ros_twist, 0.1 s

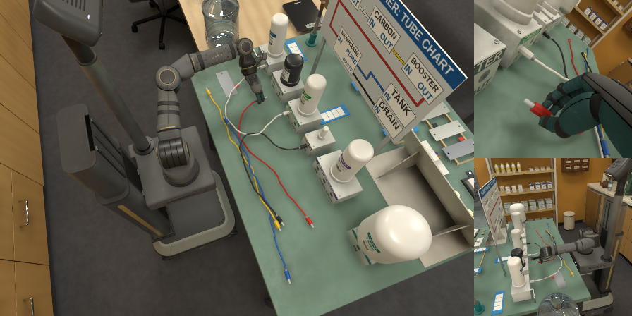R 457 161 45, 14 -12 -98, -12 -99 10, 8, tips 13 31 104, 21 51 105, 6 51 105. Base. Camera 124 -493 1043, 14 39 -91, 94 -34 0

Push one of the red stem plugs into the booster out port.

twist: {linear: {x: 0.134, y: 0.003, z: 0.004}, angular: {x: 0.03, y: 0.14, z: 0.03}}
gripper: {position: 0.000}
thumb: {thumb_x: 0.000, thumb_y: 0.000, thumb_z: 0.000}
index: {index_x: 0.000, index_y: 0.000, index_z: 0.000}
middle: {middle_x: 0.000, middle_y: 0.000, middle_z: 0.000}
cmd_vel: {linear: {x: 0.000, y: 0.000}, angular: {z: 0.00}}
